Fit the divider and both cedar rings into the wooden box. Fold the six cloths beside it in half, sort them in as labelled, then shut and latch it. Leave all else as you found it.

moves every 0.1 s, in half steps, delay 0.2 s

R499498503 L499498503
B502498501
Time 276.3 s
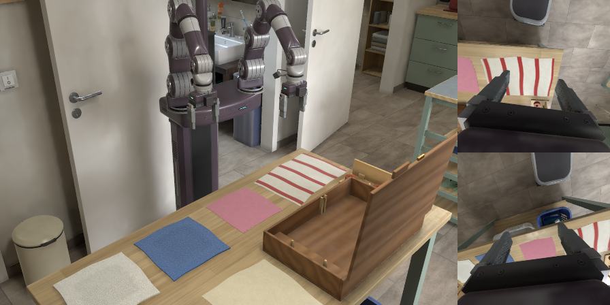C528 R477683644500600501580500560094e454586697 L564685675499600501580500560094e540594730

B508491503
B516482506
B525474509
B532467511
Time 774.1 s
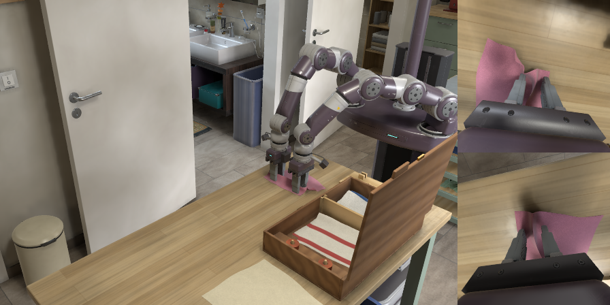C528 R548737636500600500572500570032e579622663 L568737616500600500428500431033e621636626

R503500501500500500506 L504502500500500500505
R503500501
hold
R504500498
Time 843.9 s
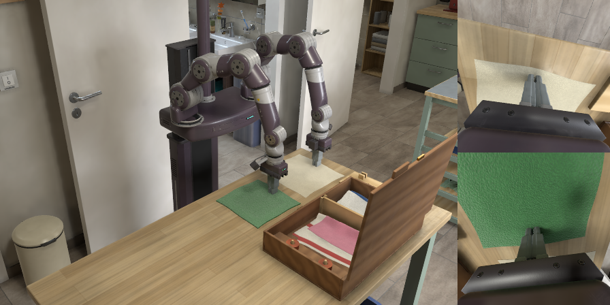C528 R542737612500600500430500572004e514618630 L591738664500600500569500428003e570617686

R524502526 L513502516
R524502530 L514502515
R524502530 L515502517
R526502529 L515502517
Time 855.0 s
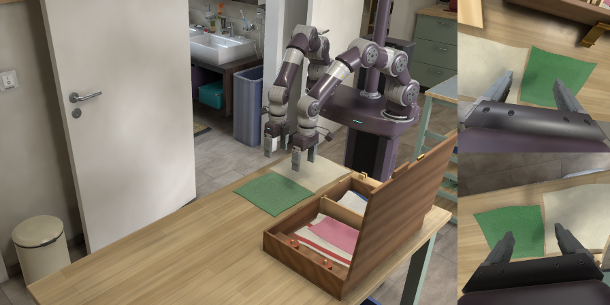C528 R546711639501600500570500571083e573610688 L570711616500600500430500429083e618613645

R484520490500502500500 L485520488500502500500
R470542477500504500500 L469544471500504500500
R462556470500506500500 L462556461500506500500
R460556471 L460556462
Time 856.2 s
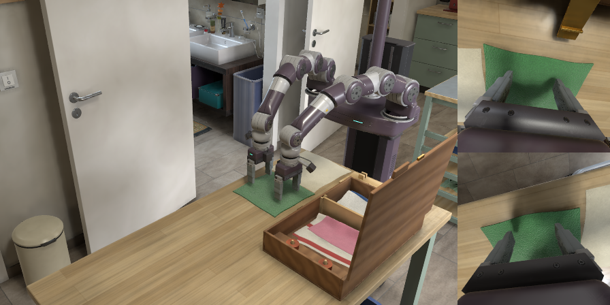C528 R530734627500600500575500566083e562639677 L554733600501600500425501434083e605644634

hold
Le498492496
Le498494496
hold
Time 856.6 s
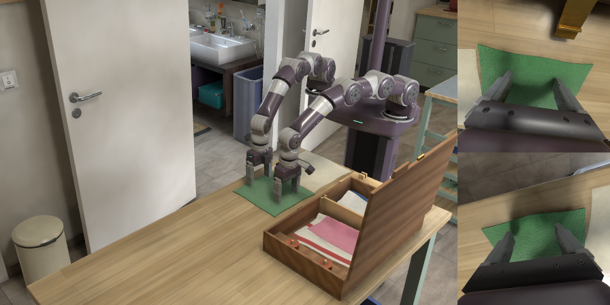C528 R530734627500600500575500566083e562639677 L553734600500600500425500434083e605644634

hold
hold
R503500501 L501500502
R503504501 L504504503
R501506502 L504508503
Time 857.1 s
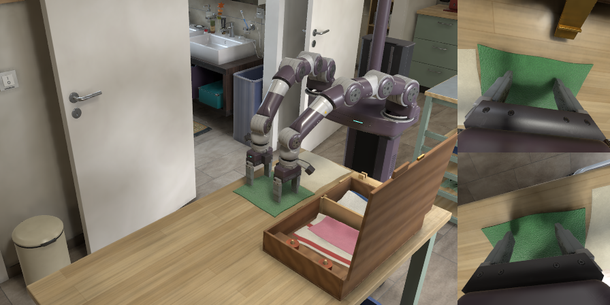C528 R530734627500600500575500566083e562639677 L553734600500600500425500434083e605644634

R501506502 L504508503
R501506502 L503506501
R504506503 L503506501
R504506503 L501506502
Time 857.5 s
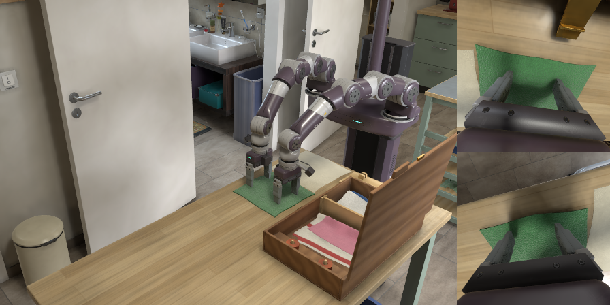C528 R530736627500600500575500566083e562641677 L553736600500600500425500434083e605645633

R501506502 L501506502
R501498502 L503498501
L501498502
hold
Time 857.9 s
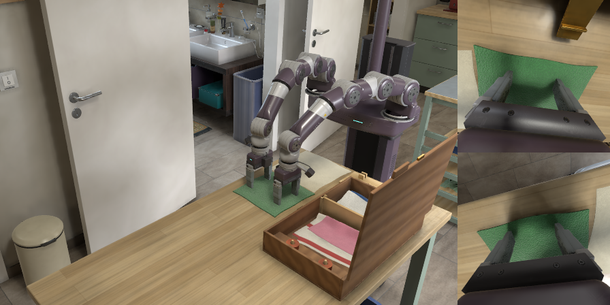C528 R530737627500600500575500566083e562642677 L553737600501600500425500434083e605646633

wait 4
R501500502
R501502502 L501502502
R501504502
R501504502 L503502501
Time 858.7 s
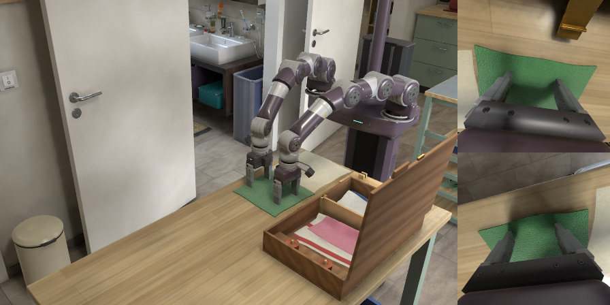C528 R530737627500600500575500566083e562642677 L553737600501600500425500434083e605646633

R501504502
R503504501 L501504502
R503504501
R501504502
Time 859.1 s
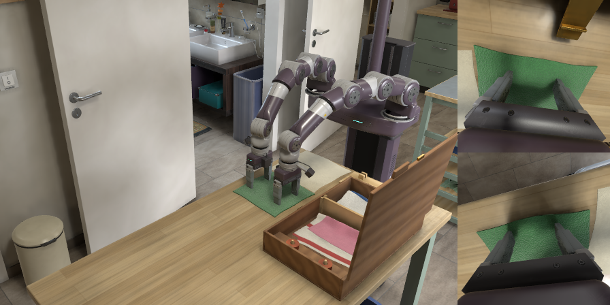C528 R530738627500600500575500566083e561642677 L553737600500600500425500434083e604646633

hold
R501504502500500500490 L501504502500500500490
hold
R501506502
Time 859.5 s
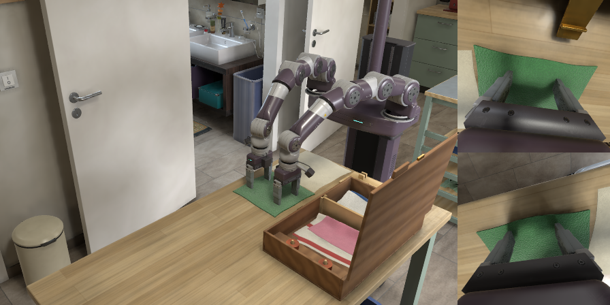C528 R530738627500600500575500566079e561643677 L553737600501600500425501434083e604647633

hold
R501504502500500500490 L504506503500500500490
hold
R501504502500500500490 L503504501500500500490
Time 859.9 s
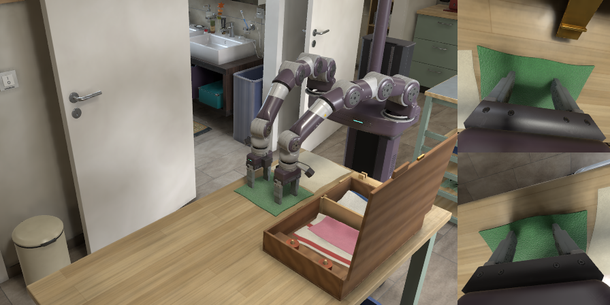C528 R530738627500600500575500566063e561643677 L553737600501600500425500434063e604647633

R501504502500500500490 L503504501500500500490
R503504501500500500492 L503506501500500500491
hold
R501506502500500500490 L503504501500500500490
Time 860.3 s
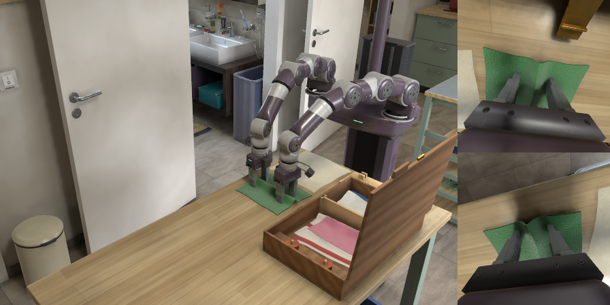C528 R530738627500600500575500566046e561643677 L553737600501600500425501434045e604647633

L503504501500500500490
R501504502500500500490 L503504501500500500491
R501504502500500500490 L501506502
R502504504500500500490 L501506502500500500490
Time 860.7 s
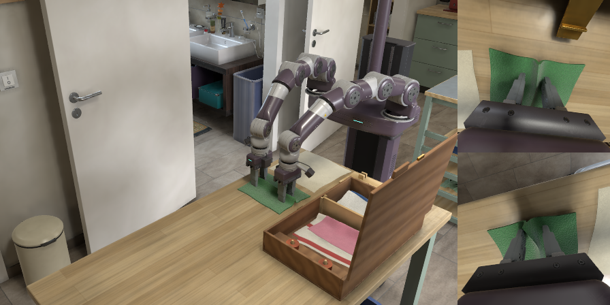C528 R530738627500600500575500566026e561643677 L553737600500600500425500434026e604647633

R501504502500500500490 L503504501500500500490
R501504502500500500491 L504504503500500500491
hold
hold
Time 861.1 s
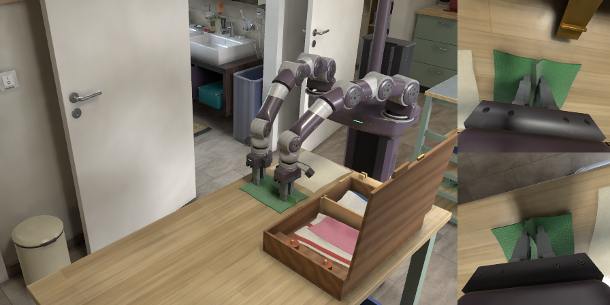C528 R530738627500600500575500566008e561643677 L553737600500600500425500434016e604647633

R504504503
L504506503500500500495
L504506503500500500495
hold
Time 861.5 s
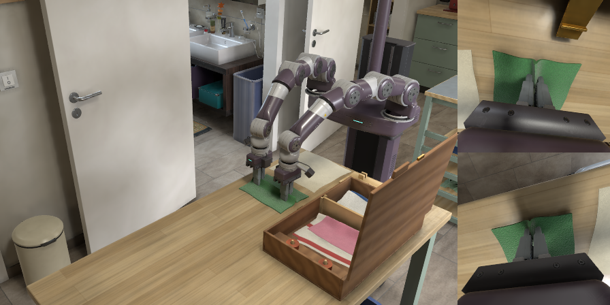C528 R530738627500600500575500566008e561643677 L553737600500600500425500434005e605646633

L504504503
R504506503
hold
L504506503
R504504503
hold
L504504503
R504506503
hold
hold
R504504503 L504506503
hold
hold
R502506504
L504504503
hold
hold
R504504503 L504506503
hold
hold
L504504503
R504506503
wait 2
L504506503
hold
R502504504
L504504503
R504506503
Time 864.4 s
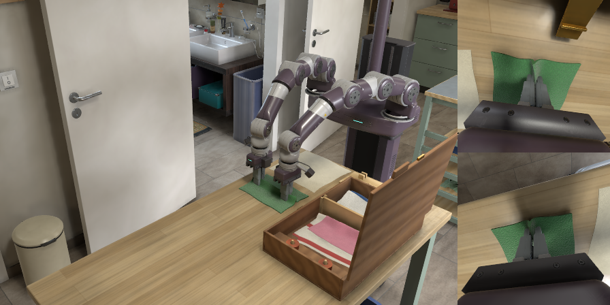C528 R530738627500600500575500566008e561643677 L553737600500600500425500434005e605646633

hold
L504506503
hold
R504504503
L504504503
R502506504
hold
L504506503
hold
R504504503
L504504503
R504506503
L504506503
hold
hold
R502504504 L504504503
hold
hold
R504506503 L504506503
hold
R504504503
hold
L504504503
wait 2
R504498503 L504498503
R504490503500500500500 L504490503
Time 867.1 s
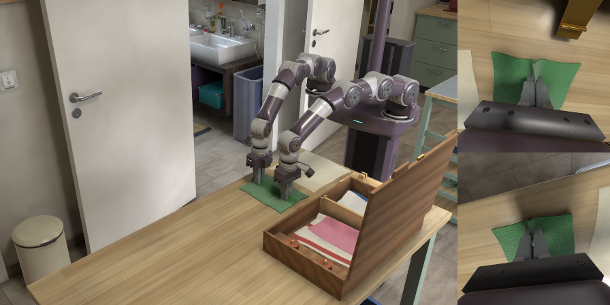C528 R530738627500600500575500566008e561643677 L553737600500600500425500434005e605646633

R504484503 L504484503498500501500
R504480504499500503500 L504480503
R504476504 L504476504498498501500
R504472504 L504472504498498501500
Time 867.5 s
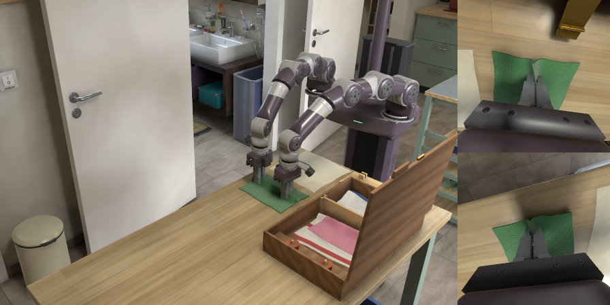C528 R530736627500600500575500566008e562640677 L553735600500600499425499434005e605643634

R506464504497500504500 L506466504496500504500
R506456504493500508500 L506456504493500508500
R508450503491500509500e507472505 L507448505491500509500e513438509
R511446504491500509500e517450516 L507446505491500509500e505462506
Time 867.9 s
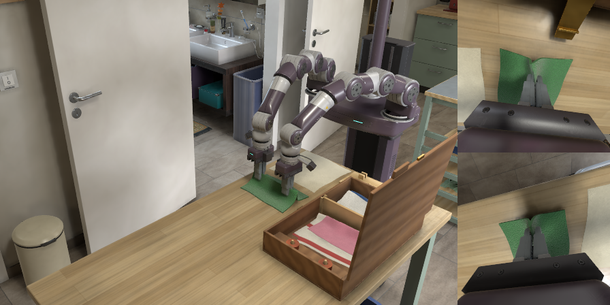C528 R531730627497600498575503566008e564632679 L554729601497600497425496434005e607635635

R511444504492500511500e508464507 L511446504491500509500e519444511
R514446502492500511500e522448516 L514446502492500511500e510460506
R520448499491500509500e513466507 L520448499492500511500e525442510
R529454499493500508500e525456514 L526454498491500509500e515466503
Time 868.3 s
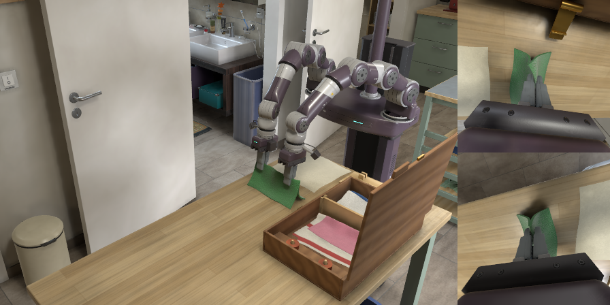C528 R532719627490599492575513565008e569621683 L556718601491599491426487434005e611622638

R529454496491498509500 L531452495491500509500e532448511
R534458496491498509500 L534456496493500508500e535450511
R535454494493500508500 L536454495493500508500e535452511
R535458494494500510500 L536458495493498508500e536460513
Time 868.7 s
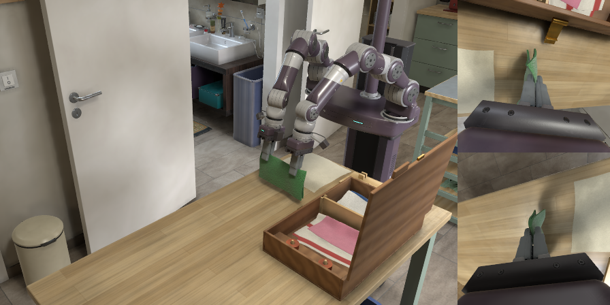C528 R537709626484598485573522565008e575611686 L561708600484598485427478435005e619610641

R534458492493498508500 L535458494491498509500e538460512
R537462493493498508500 L537462493491498509500e536464513
R538468492493498508500 L539466494493498508500e537468511
R540474491493498508500 L543472492492498506500e534472510
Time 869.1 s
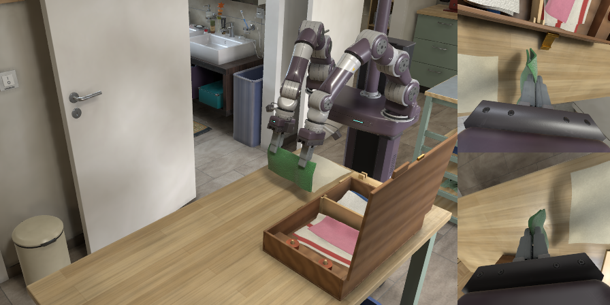C528 R545700625478595480571530564008e581604689 L568700599478595479429470436005e627601644

R542478490492498506495 L545478491492498506500e533474508
R544482489494498505500 L545482491495498507500e533478508
R542484485494498505500 L543484492495496507500e533482508
R540486486495496507500 L542484490494496505500e530484507
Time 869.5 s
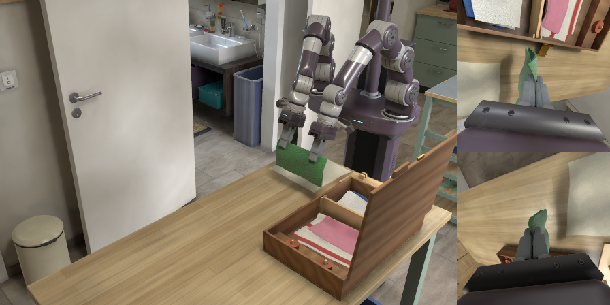C528 R553695622473593475568537563005e588601691 L577695597473593474432463437005e635596646

R537488488494496505500 L539488489494498505500e525486505
R534492487496498504500 L537490488496498504500e521488501
R531496486496498504500 L534494487495496503500e518492500
R530498485496496504500 L534498487495496503500e515494499
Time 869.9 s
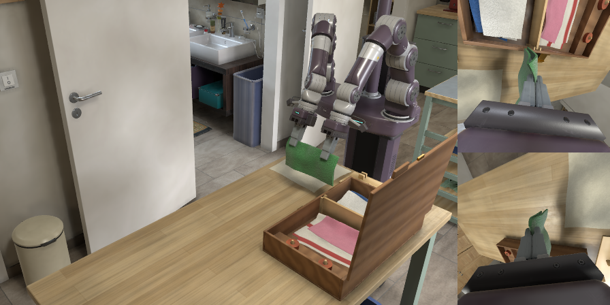C528 R561693619469591471565542563005e592600692 L586692594469590470435457437005e641592647

R529498487495496503500 L534498487e518496495
R528496488495498503500 L530496489497498504500e514496497
R517498494 L519496493e510498497
R506498499 Le502500499
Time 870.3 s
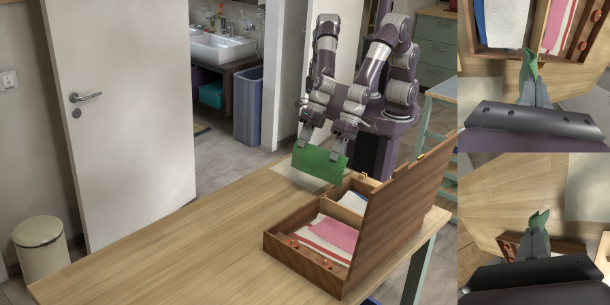C528 R568693616468589468563546563005e596600691 L592692591468589468437455437005e645591647

L501498502497500499500
R499498503
hold
hold
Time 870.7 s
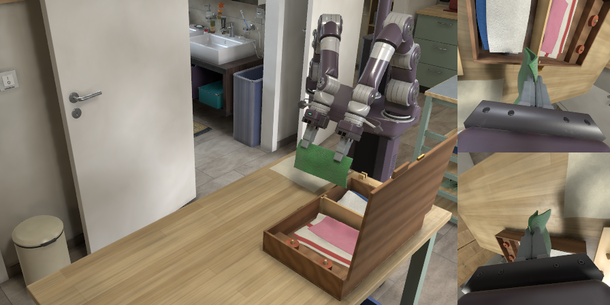C528 R569693615467589467562546563005e596601690 L594692591468589466438454437005e645591647

hold
L499498503
R497496504 L498498505
hold
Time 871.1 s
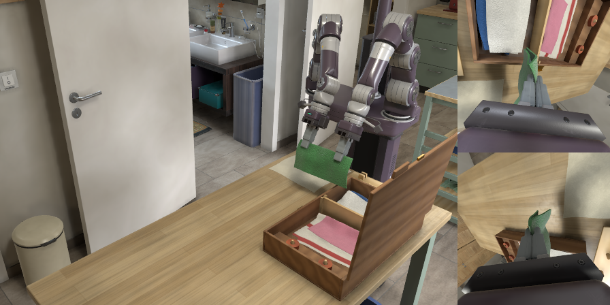C528 R569692615467589467562546563005e596601690 L594692591468589466438454437005e645591647

R500498504
hold
hold
hold
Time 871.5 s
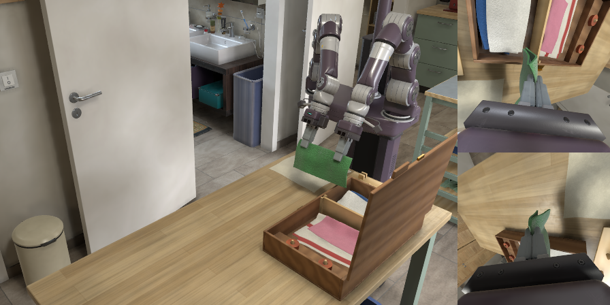C528 R569692615467589467562546563005e596600691 L594692591468589466438454437005e645591647

hold
hold
hold
hold
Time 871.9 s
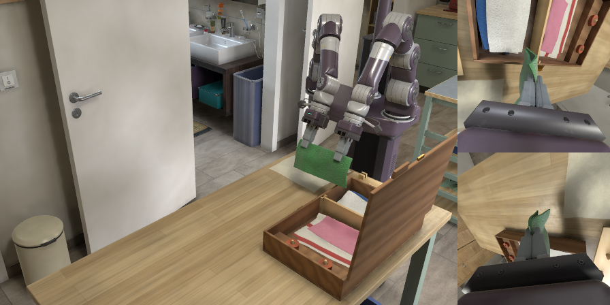C528 R569692615467589467562546563005e596600691 L594692591468589466438454437005e645591647

hold
hold
hold
hold
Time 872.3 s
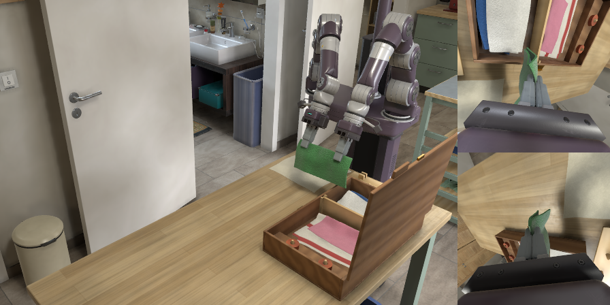C528 R569692615467589467562546563005e596600691 L594692591468589466438454437005e645591647

hold
hold
B501506500
B502519499
L504498498501500502500 B503534497
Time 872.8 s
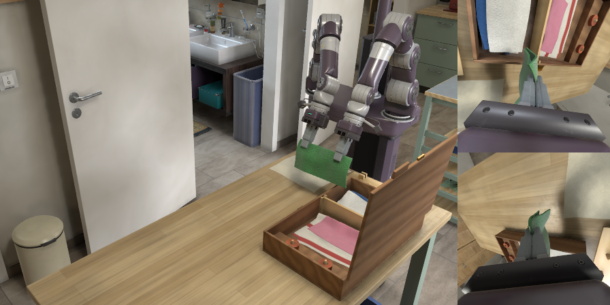C528 R569692615467589467562546563005e597600690 L594692591468589466438454437005e645591646

B505546496
B506555496
R504498496501500502500 B506558496
B506556495
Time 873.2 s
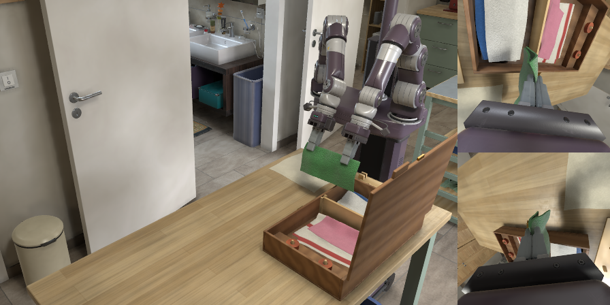C528 R578692604467589467563546562005e608601676 L602691580468589467437454437005e656591632

B505549496
B504538497
B502524498
hold
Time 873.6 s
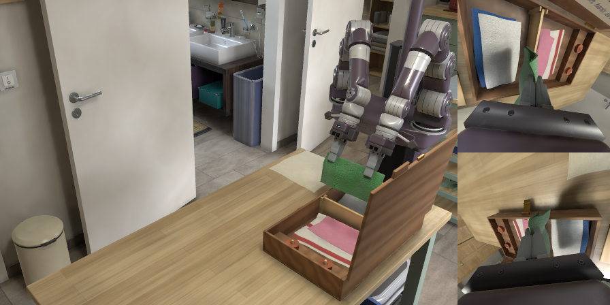C528 R591692586466589468563546562005e620600661 L616692562467589468437454438005e668591616

hold
hold
hold
hold
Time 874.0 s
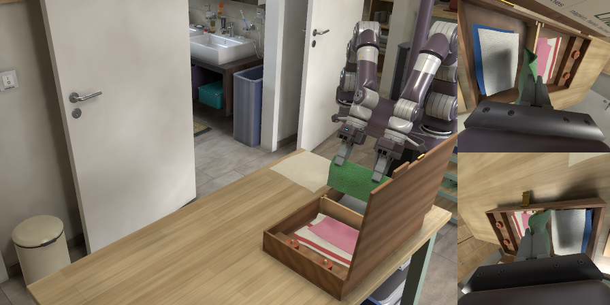C528 R593692585466589468564546561005e622600659 L617691560467589467436454438005e670591615

hold
hold
hold
hold
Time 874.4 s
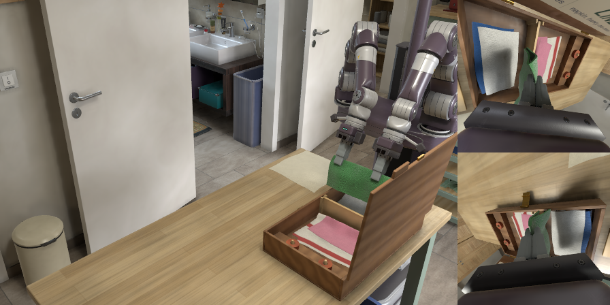C528 R593692584466589468564546562005e622601659 L618692559467589468436454438005e670591614

hold
hold
hold
R504506496498500501500 L504506496498500501500
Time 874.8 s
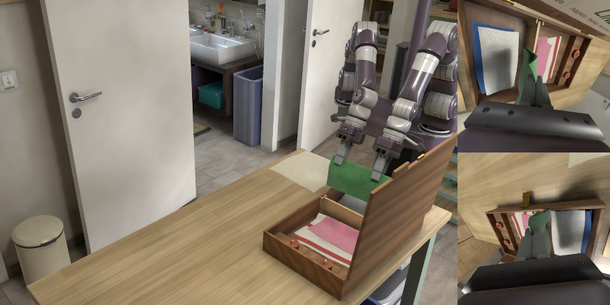C528 R593692584466589468564546562005e622600659 L617691560467589467436454438005e670591614

R510512488496500502500 L509512487497500504500
R512516483496500504500 L511516481497500504500
R512516483 L511518481497500504500
R510518484496500502500 L512520483496500502500
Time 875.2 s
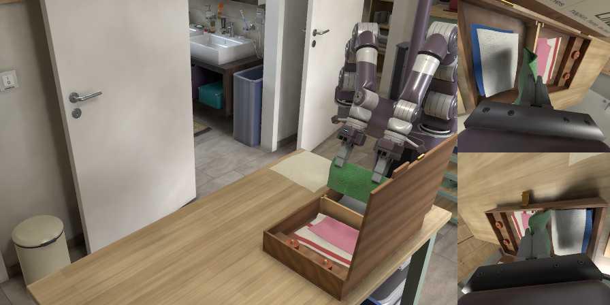C528 R594694582466588467563548561005e623603657 L618693558466588467437452439005e670592612

R506522486495500503500 L509522487495500503500
R504530489496500504500 L503528487496500504500
R503534492496500504500 L502534490496500504500
R501538493496500504500 L501538493
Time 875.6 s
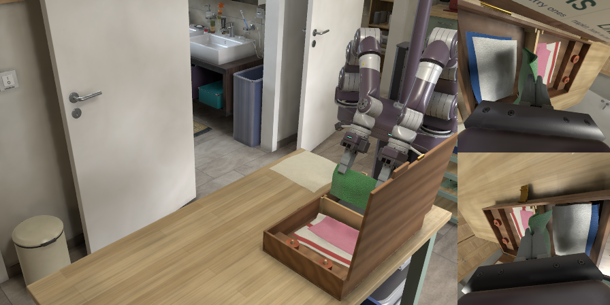C528 R596699579464587465562550560005e624607653 L620699553464587465438450440005e670598610

R498540496 L501538497496500502500
R500536500496500502500 L501534502496500502500
R503530505 L504528507
R510522511502498499500 L508522512502500499500
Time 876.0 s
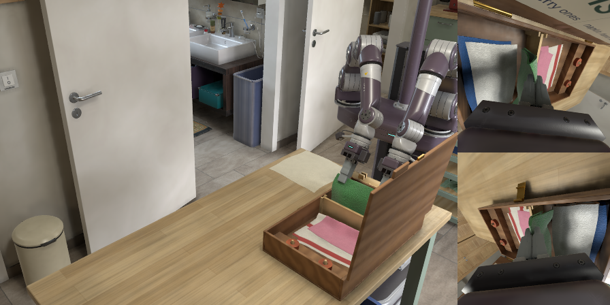C528 R596708577462585464561552559005e624612650 L620707552462585464439448441005e671608610

R514516515504498496500 L514518515504500496500
R515514517505500493500 L516516519505500493500
R516514519507500492500 L516514519505500493500
R516514519507500492500 L516512519508500494500
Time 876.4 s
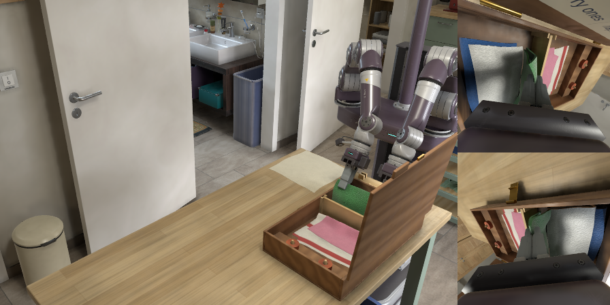C528 R598713579464586465562550560005e624614649 L622712554464586465438450440005e671609610

R516514519505500493500 L515512517508500494500
R516514519506500495500 L515514517507500492500
R514512518508500494500 L515514517505500493500
R513514516507500492500 L515514517505500493500
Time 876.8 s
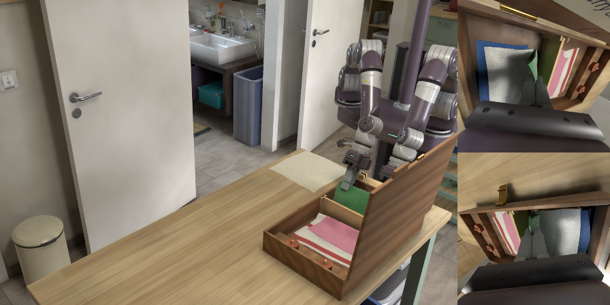C528 R602716582468590469565544562005e625614648 L626715557468590470435456437005e669608607

R513514516507500492500 L514512515507500492500
R514514518507500492500 L513514516507500492500
R515514517507500492500 L513516516508500494500
R514514515507500492500 L515516517506500495500
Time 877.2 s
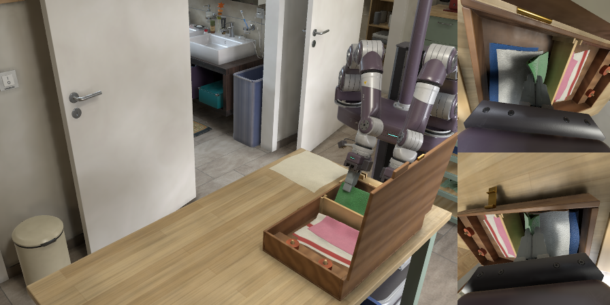C528 R605720585473593474567537565005e625614647 L629719560474593475433464435005e667606604

R514516515507500492500 L515516517505500493500
R514516518507500492500 L514516515507500492500
R513516516507500492500 L514516515507500492500
R512514514507500492500 L512516514507500492500
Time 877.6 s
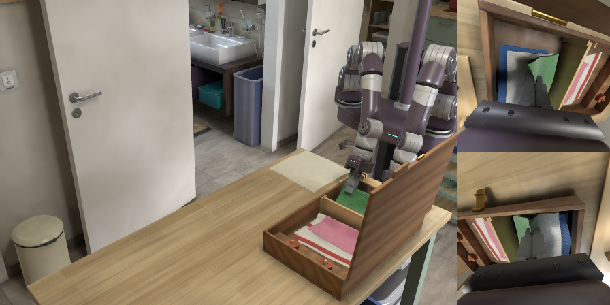C528 R607723588478595479568531566005e624615646 L632722563478595478432469434005e664606601

R513514513507500492500 L512514514505500493500
R512514514507500492500 L512514514508500494500
R511512512505500493500e496506497 L512514514506500495500e488502481
R507508510504500496500e497506495 L510508511504500496500e492502488
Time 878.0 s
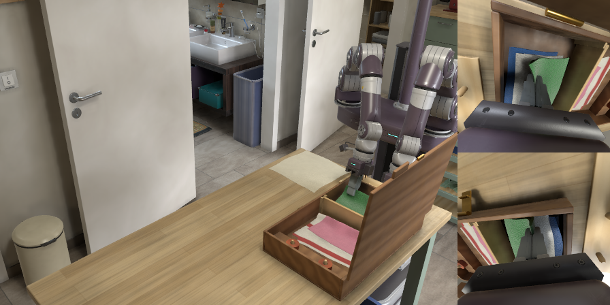C528 R610726590483597483570524567005e624617645 L634725565483597483430476433005e662606598

hold
L502500504
hold
hold
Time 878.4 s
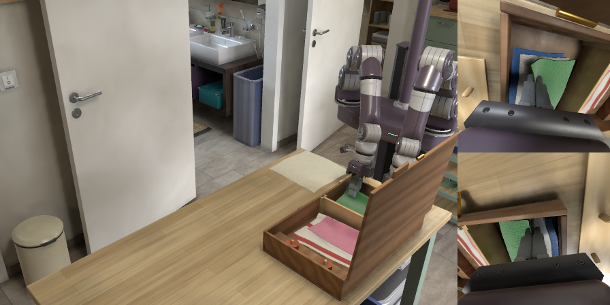C528 R611728591485598486570521568005e624617644 L635727566485598486430479432005e661607597

hold
R500498504500500500510 L502498504500500500510
R500498504502500499513 L502498504502500499514
hold
R501496502501500497500 L502498504501500497500
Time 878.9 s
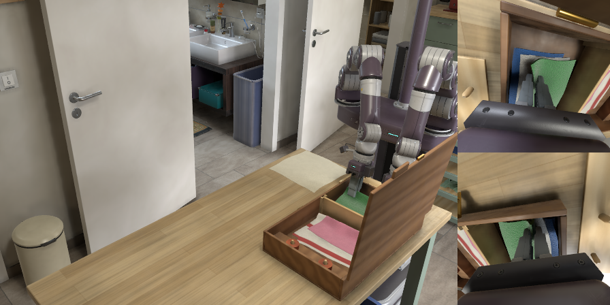C528 R611728591485598486570520568018e624617644 L635727566485598486430480432019e661607596

R503494505504500494500 L503494505504500496500
R507490510509500491500 L505490511509500491500
R509482513511500490500 L509482513511500490500
R511474512508500489503 L511474512508500489500
